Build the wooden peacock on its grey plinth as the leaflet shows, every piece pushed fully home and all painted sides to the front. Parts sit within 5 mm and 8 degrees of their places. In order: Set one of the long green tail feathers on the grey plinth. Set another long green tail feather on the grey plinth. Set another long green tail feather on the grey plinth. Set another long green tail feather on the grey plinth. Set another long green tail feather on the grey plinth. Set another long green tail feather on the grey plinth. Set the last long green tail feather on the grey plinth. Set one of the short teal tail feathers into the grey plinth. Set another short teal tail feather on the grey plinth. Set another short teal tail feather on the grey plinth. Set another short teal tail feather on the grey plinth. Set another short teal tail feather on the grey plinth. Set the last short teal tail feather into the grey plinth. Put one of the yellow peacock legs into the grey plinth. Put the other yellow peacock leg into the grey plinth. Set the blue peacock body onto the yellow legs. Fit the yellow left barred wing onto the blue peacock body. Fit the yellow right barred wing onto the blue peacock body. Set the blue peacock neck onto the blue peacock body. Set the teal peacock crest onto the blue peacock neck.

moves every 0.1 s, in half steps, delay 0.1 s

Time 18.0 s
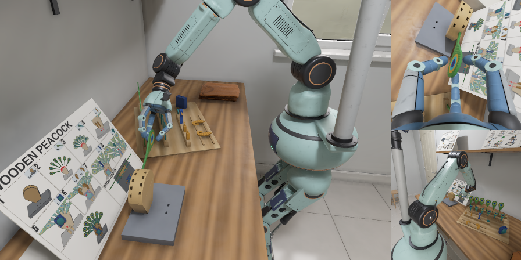C531 R467600412483569429402493517036t500475647i523512647m477512646e540498462

R505474526m502500500
R506460542i499500500
R503446553504498499500
R494436561513496500500
R480438573521494500500i499500500m501500500
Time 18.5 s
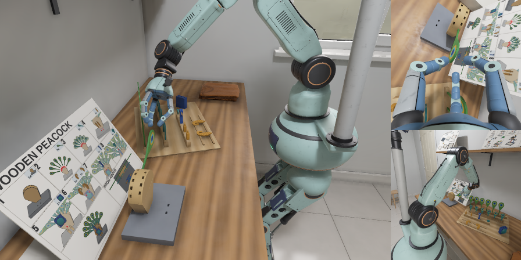C531 R467588424484572432402492515033t500476647i522512647m478512647e546491466

R469446591530492503500
R460462607537490503500
R458482615539488501500
R458498615541488502500
R455502616543490504500
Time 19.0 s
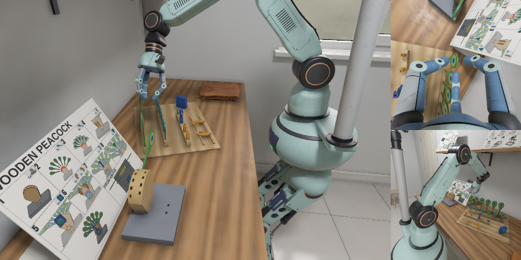C531 R458580453487590457401487503032t500476647i521512647m479512647e546492471

R458502615541490504500
R457502617541490504500
R456504618543490504500
R457504617543488502500
R456504618543488502500
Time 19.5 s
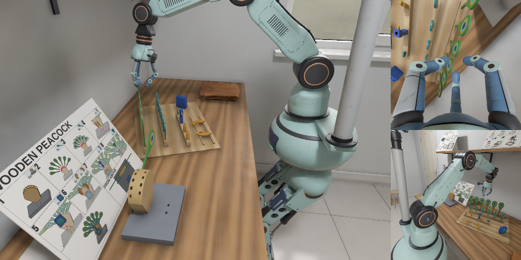C531 R446581486486599492402485488032t500476647i521512647m479512647e538501476

R458506615543490504500
R458518615543490504500
R459534611541490504500
R466544592534490504500
R477544562524494503500
